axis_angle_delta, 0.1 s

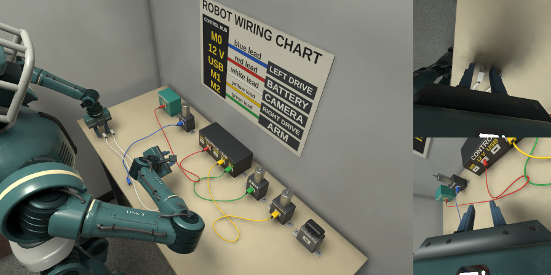R 454 -19 122, 70 40 -59, -1 -82 -57, 34. L 324 398 18, 0 1 -100, 100 4 0, 34. Base. Camera 130 -699 954, 43 57 -70, 80 -60 0

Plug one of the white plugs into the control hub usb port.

left gripper: 0.0
base: 0.0 0.0 0.0
